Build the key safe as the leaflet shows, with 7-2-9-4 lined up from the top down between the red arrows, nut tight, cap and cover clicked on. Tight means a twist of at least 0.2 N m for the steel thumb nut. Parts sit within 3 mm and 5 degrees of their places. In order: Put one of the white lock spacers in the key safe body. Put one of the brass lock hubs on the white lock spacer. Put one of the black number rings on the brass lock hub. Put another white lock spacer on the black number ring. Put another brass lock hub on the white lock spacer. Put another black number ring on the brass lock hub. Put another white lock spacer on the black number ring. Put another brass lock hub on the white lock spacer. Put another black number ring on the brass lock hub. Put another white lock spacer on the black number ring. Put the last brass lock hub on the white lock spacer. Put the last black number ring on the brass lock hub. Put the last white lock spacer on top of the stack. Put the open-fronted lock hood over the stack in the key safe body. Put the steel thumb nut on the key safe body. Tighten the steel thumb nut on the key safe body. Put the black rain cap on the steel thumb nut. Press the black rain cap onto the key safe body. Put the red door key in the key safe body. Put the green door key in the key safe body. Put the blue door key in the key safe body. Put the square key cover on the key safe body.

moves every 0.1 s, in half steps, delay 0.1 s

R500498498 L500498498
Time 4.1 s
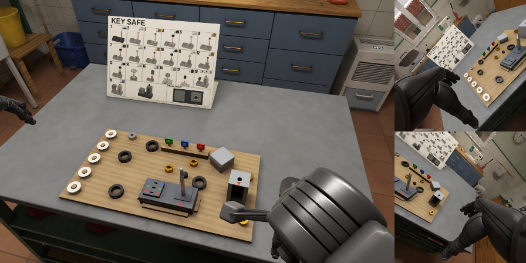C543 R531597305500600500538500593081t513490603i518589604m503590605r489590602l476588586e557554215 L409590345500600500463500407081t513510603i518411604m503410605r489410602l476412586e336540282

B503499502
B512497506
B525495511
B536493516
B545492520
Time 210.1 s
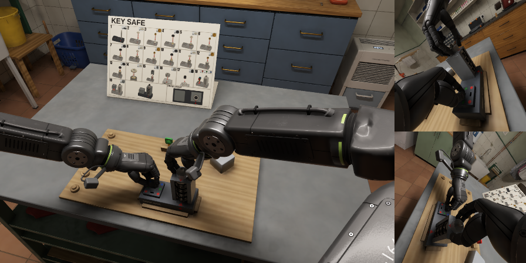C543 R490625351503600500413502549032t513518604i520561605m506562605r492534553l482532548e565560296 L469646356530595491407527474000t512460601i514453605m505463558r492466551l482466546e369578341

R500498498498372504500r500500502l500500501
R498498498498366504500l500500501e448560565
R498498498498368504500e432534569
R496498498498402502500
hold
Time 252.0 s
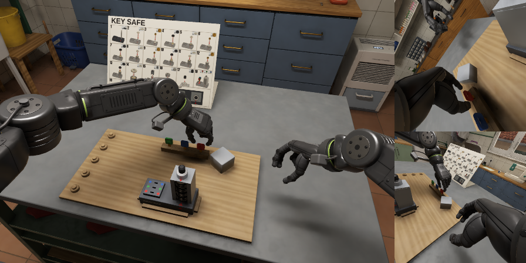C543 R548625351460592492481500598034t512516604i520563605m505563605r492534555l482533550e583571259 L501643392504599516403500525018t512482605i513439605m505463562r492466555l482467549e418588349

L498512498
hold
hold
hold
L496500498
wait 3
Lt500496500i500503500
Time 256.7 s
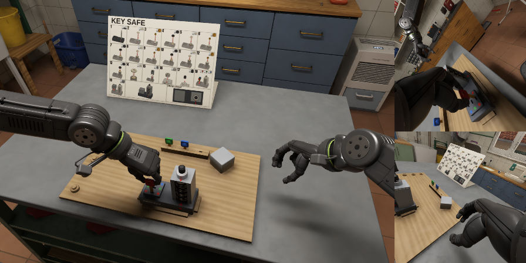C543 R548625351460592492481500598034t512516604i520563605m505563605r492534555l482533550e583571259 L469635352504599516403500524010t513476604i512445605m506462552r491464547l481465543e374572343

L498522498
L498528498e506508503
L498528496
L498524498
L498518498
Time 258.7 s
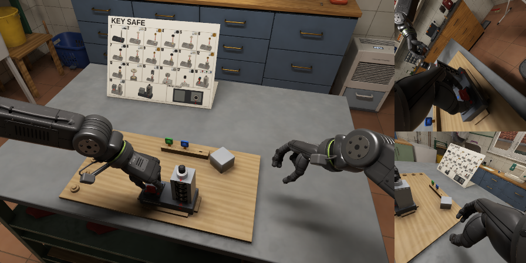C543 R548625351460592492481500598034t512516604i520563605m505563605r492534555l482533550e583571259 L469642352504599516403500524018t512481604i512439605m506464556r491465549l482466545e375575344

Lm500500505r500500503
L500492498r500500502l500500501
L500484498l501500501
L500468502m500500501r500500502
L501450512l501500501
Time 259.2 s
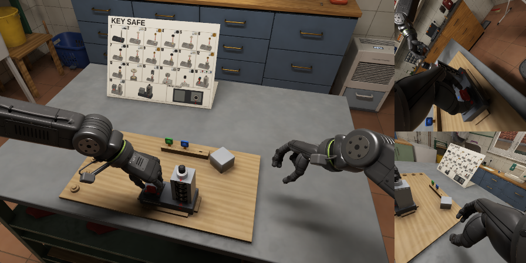C543 R548625351460592492481500598034t512516604i520563605m505563605r492534555l482533550e583571259 L469641352504599516403500524018t513482604i512439605m506464561r491466554l482467548e375574344

L504448536l500500501
L509460567l500500501
L514482601l500500501e534512515
L521502629e550528521
L524514642e569538525
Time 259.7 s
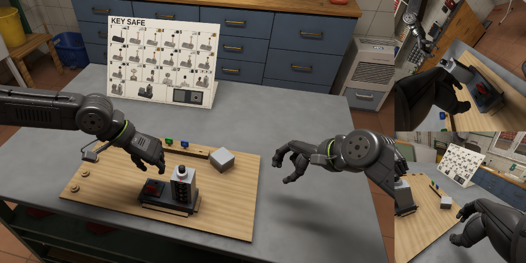C543 R548625351460592492481500598034t512516604i520563605m505563605r492534555l482533550e583571259 L471633364504599516403500525018t513482604i512439605m506464562r491466555l482467550e379574346

L524522644e577544525
L521522631
L517518611504498498500
L510514581
L505510552
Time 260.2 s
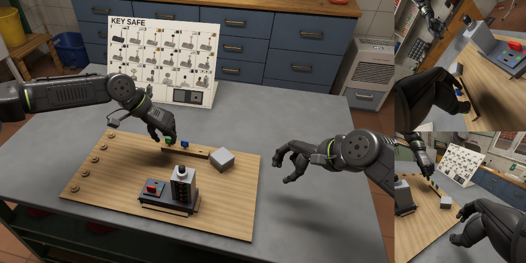C543 R548625351460592492481500598034t512516604i520563605m505563605r492534555l482533550e583571259 L476637392504599515403501525018t513482604i512439605m506464562r491466555l482467550e395583349

L501506528
L499502514
hold
hold
hold
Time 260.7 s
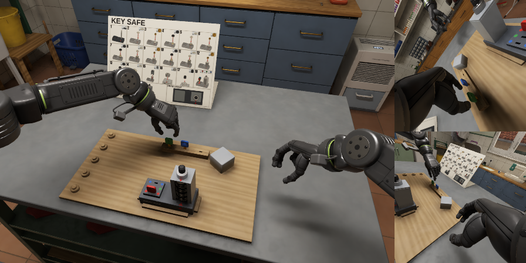C543 R548625351460592492481500598034t512516604i520563605m505563605r492534555l482533550e583571259 L477639398505599516403501524018t513482604i512439605m506464562r491466555l482467550e398584350

hold
L498504498
L498512498
L498524496
L498530496
L498530498
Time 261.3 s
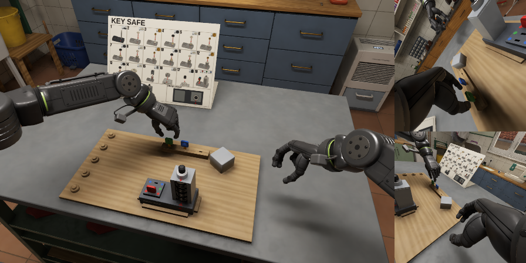C543 R548625351460591492481500598034t512516604i520563605m505563605r492534555l482533550e583571259 L477642397505599516403501524018t513482604i512439605m506464562r491466555l482467550e398586350

L498522498
L498514498
hold
hold
hold
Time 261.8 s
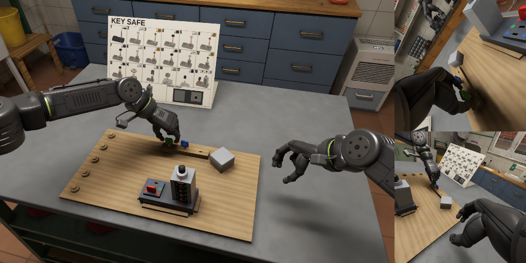C543 R548625351460591492481500598034t512516604i520563605m505563605r492534555l482533550e583571259 L477645398505599516403501524018t513482604i512439605m506464562r491466555l482467550e399588350

hold
Lt500495500i500505500
Lt500490500i501510500
Lt500496499i501504499
Lt500501500i500501500
Lt501496499i501505499
Lt501489498i501511498m500500498r500500498l501500498
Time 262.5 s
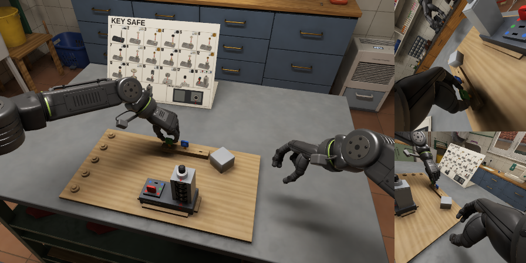C543 R548625351460591492481500598034t512516604i520563605m505563605r492534555l482533550e583571259 L477645398505599516403501524013t513479604i513443605m506464562r491466555l482467550e399588350

Lt501484496i502515496m500500497
Lr500500497
L498496498t501485495i502515495m500500497l501500498
L498494498m500500497r500500498
L498486498t501485496r500500498l500500498
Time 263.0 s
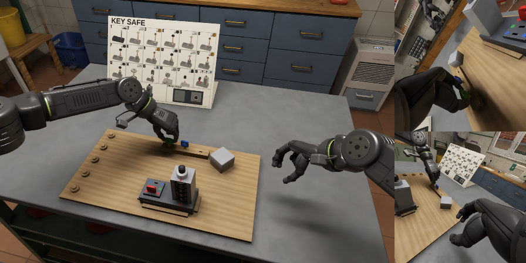C543 R548625351460591492481500598034t512516604i520563605m505563605r492534555l482533550e583571259 L477645398505599516403501524010t513476604i513445605m506464558r491466552l483467547e399588350

L498478498m500500497r500500498l500500498
L498470498e504480504
L498466498m500500497r500500498l500500498
L497468494
L495470488
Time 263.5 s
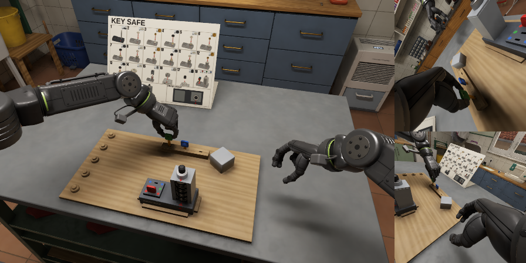C543 R548625351460591492481500598034t512516604i520563605m505563605r492534555l482533550e583571259 L477640398505599517403501524010t512477604i513445605m506464554r492466550l482467545e398585350

L493470467m500499499r500499498l500499499
L488466435
L482460399e430456487
L477460368
L475462348
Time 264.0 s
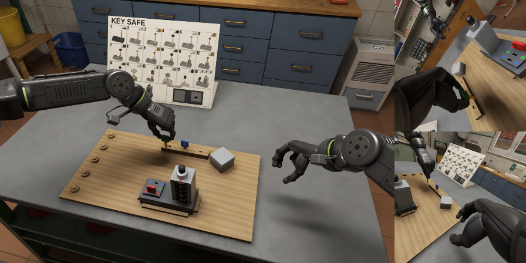C543 R548625351460591492481500598034t512516604i520563605m505563605r492534555l482533550e583571259 L475632384505598517403500524010t512477604i513445605m506463553r492465548l482466543e387577348

L474468342e433448474
L476482360e447460477
L481506389
L487526425
L492536459
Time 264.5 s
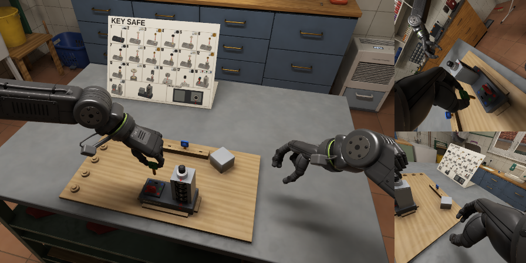C543 R548625351460591492481500598034t512516604i520563605m505563605r492534555l482533550e583571259 L471630357505598517403500524010t512477604i513445605m506463553r492465548l482466543e376570344

L496530482
hold
L498508496
hold
hold
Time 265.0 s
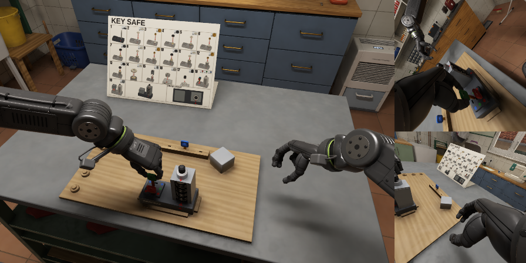C543 R548625351460592492481500598034t512516604i520563605m505563605r492534555l482533550e583571259 L470635355505599517403501524010t512477604i513445605m506463553r492465548l482466543e376571344

hold
L498500498
L498504498
L498512498500498498500
L498520498
L498528498
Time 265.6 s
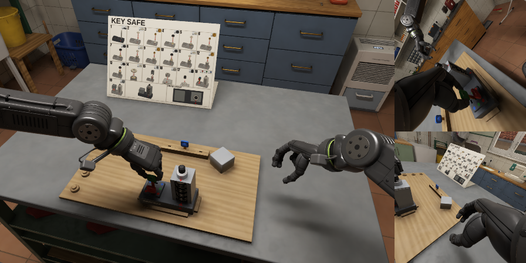C543 R548625351460592492481500598034t512516604i520563605m505563605r492534555l482533550e583571259 L470636355505599516403501523010t512477604i513445605m506463553r492465548l482466543e376572344

L498532498
L500530498
L500524498
hold
hold
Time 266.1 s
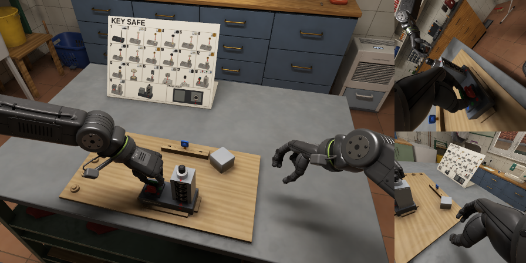C543 R548625351460592492481500598034t512516604i520563605m505563605r492534555l482533550e583571259 L470642355505599516403501523010t512477604i513445605m506463553r492465548l482466543e376575344

hold
L498500498
hold
hold
Lt500492498i501508498
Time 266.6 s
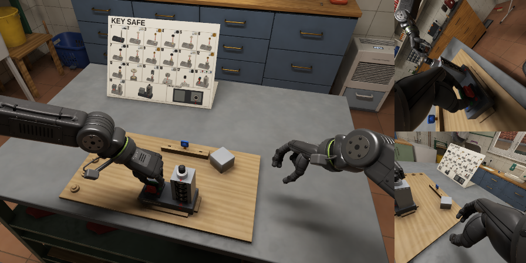C543 R548625351460592492481500598034t512516604i520563605m505563605r492534555l482533550e583571259 L470642355505599516403501523010t512477604i513445605m506463553r492465548l482466543e376576344

L498498498t499500500i500501500
Lt500501500i500499500
Lt500501500i500498500
Lt500502500i500498500
Lt500503500i500497500
Lt500504500i500496500
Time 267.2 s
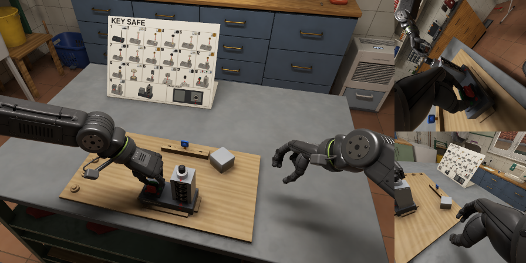C543 R548625351460592492481500598034t512516604i520563605m505563605r492534555l482533550e583571259 L470642355505599516403501523015t512480605i512442605m506463553r492465548l482466543e376575344

Lt501503500i500497500m500501504r500500502l500501503
Lm500500505r500501505
Lm500500505
Lm499500505l501500504
L498498498m499500504r500500502
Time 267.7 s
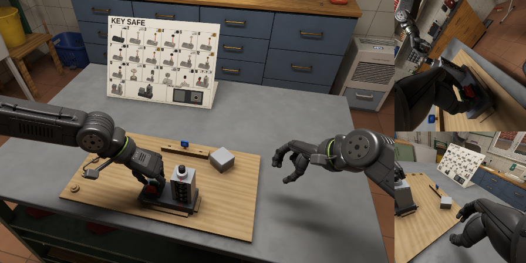C543 R548625351460592492481500598034t512516604i520563605m505563605r492534555l482533550e583571259 L470642355505599516403501523019t513482605i512439605m506463558r492466552l482467547e376575344

L498492498m500500504r500500502
L498482498m500500502
L500464502r500500502l500500501e498482498
L503442508e502470498
L513432527
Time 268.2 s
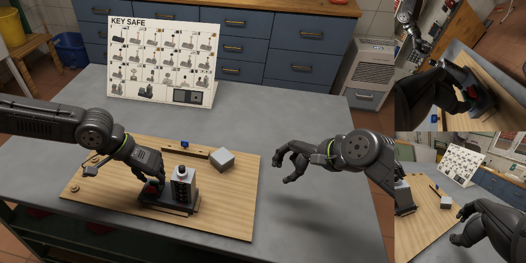C543 R548625351460592492481500598034t512516604i520563605m505563605r492534555l482533550e583571259 L470637356505599516403501523019t513483605i512439605m505463562r492466555l482467550e376573344

L525438554
L540462584
L551494610500502500500
L558520623e593542529
L559536627e607546526
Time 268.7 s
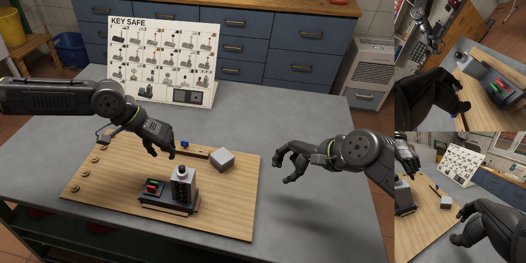C543 R548625351460592492481500598034t512516604i520563605m505563605r492534555l482533550e583571259 L479631373505599515403501524019t513483605i512439605m505463562r492466555l482467550e387575348

Re500504502 L554540615504500500500e606548518
L546536596
L533528569
L520518544
L508510523
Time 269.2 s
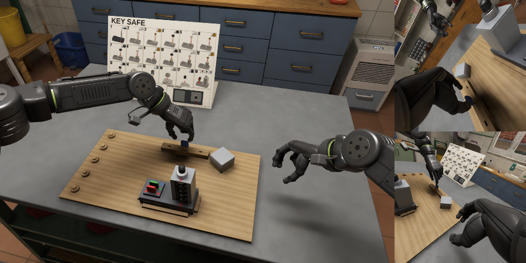C543 R548625351460591492481500598034t512516604i520563605m505563605r492534555l482533550e583571259 L488638393505599516403501524019t513483605i512439605m505463562r492466555l482467550e405583350

L503504512
L498502504502500502500
hold
hold
hold
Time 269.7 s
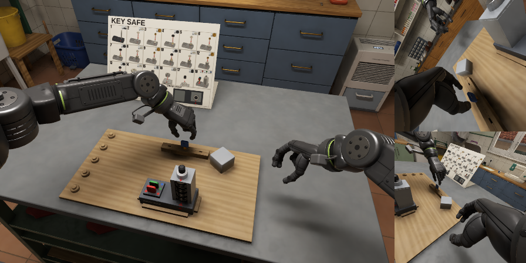C543 R548625351460591492481500598034t512516604i520563605m505563605r492534555l482533550e583571259 L489639395504598517403500524019t513483605i512439605m505463562r492466555l482467550e407584350

L498504498
L496512498
L496524498
L496532498
L496530498
L496524498
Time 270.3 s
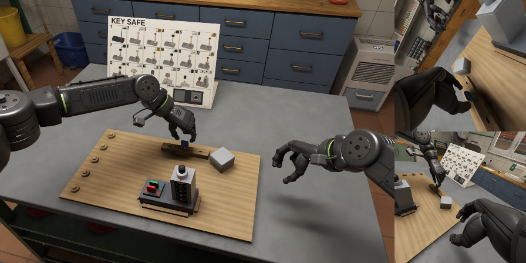C543 R548625351460591492481500598034t512516604i520563605m505563605r492534555l482533550e583571259 L489643395504598517403500524019t513483605i512439605m505463562r492466555l482467550e408587350

hold
L498506496
hold
hold
hold
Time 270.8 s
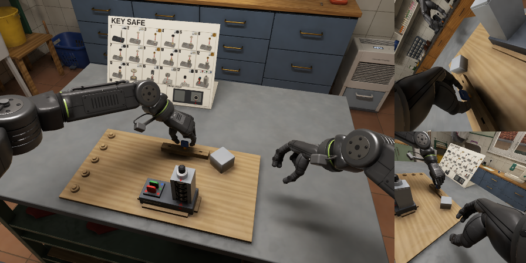C543 R548625351460591492481500598034t512516604i520563605m505563605r492534555l482533550e583571259 L489645394504598517403500524019t513483605i512439605m505463562r492466555l482467550e408588350

Lt500495500i500506500
hold
Lt500495500i500506500
Lt500495500i501506500
Lt500498499i500503499
Lt500492498i501509498m500500499r500500499l500500499
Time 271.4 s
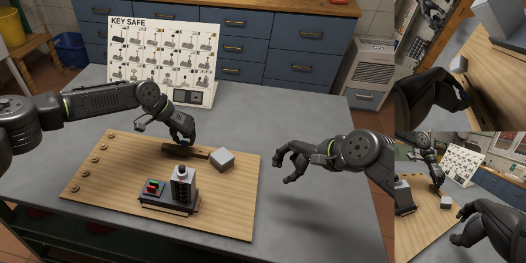C543 R548625351460591492481500598034t512516604i520563605m505563605r492534555l482533550e583571259 L489645394504598517403500524012t513478605i513444606m505463562r492466555l482467550e408588350

Lt501487496i502514495m500500497r500500497l500500498
Lt501485496i502515495
L498496498t501484496i502515495m500500497l501500498
L498492498m500500497r500500498l501500498
L498486498r500500498
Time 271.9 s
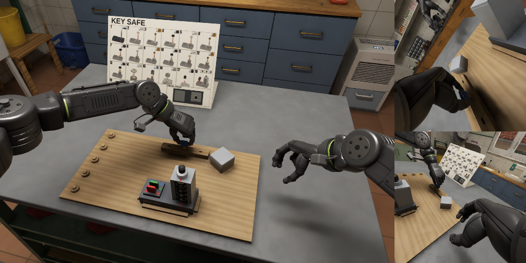C543 R548625351460591492481500598034t512516604i520563605m505563605r492534555l482533550e583571259 L489645395504598517403500524010t513477604i513446605m505463558r492466552l483467547e408588350

L498478498m500500497r500500498l500500498
L496472498
L496466498m500500498r500500498l500500498
L495466494m500500498r500500498
L495470488e494478503
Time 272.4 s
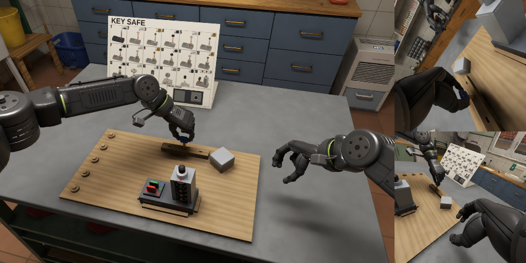C543 R548625351460591492481500598034t512516604i520563605m505563605r492534555l482533550e583571259 L489640395504598517403500524010t513477605i513446605m505463555r492466549l482467545e407585350

L485470471
L473466446m500499499r500499499l500499499
L456460416
L441458387e398448486
Re499492506 L433462370e395446478
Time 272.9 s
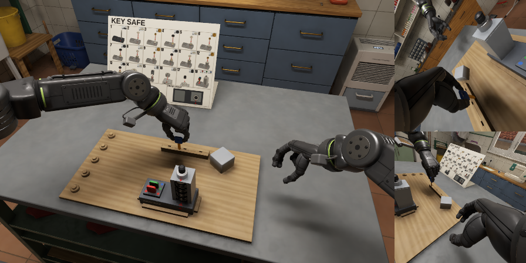C543 R548625351460591492481500598034t512516604i520563605m505563605r492534555l482533550e583572259 L483632383504598518403500524011t513477605i513446605m505462553r492466548l482466544e394577349

L433468366t502484495r499499499l500499499e399452472
L442484379e421466474
L455508406e444486479
L470526439496500500500e471498489
L483534468e490512497
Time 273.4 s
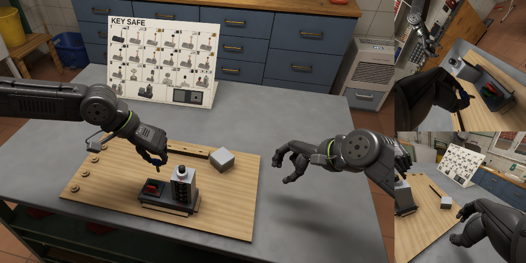C543 R548625351460591492481500598034t512516604i520563605m505563605r492534555l482533550e583571259 L472630361505598518403500524010t513477604i513446605m505462553r491465547l482465543e379570345

L492530485
hold
hold
L498502498
L498500498
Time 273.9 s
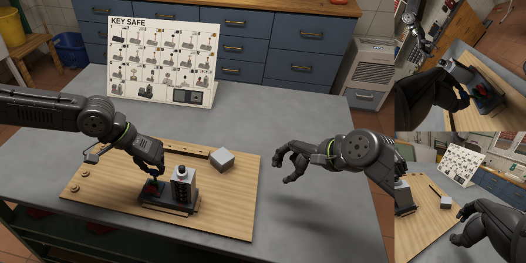C543 R548625351460592492481500598034t512516604i520563605m505563605r492534555l482533550e583571259 L471635359504599517403500524010t513477604i513446605m505462553r491465547l482465543e377571344

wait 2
L498500498500502500500
L498502498
L498508498500502502500
L498512498
L498518498502502502500
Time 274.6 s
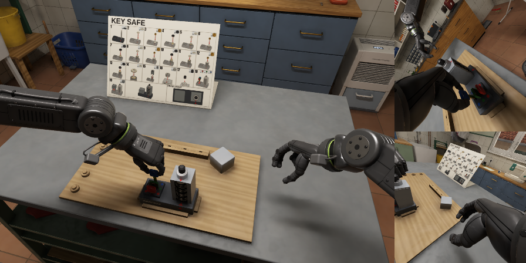C543 R548625351460592492481500598034t512516604i520563605m505563605r492534555l482533550e583571259 L471636359504599517403499525010t513477604i513446605m505462553r491465547l482465543e378572345

L498522498
L498526498
L498528498
L498524498
L498518498
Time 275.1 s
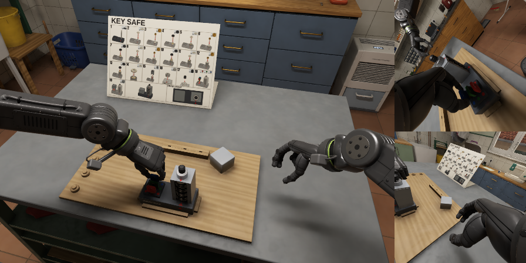C543 R548625351460592492481500598034t512516604i520563605m505563605r492534555l482533550e583571259 L471641359503598517403499526010t513477604i513446605m505462553r491465547l482465543e378575345

hold
hold
hold
hold
R487504509502496496500t500493500i500507500m500506500 Lt500492498i501508498
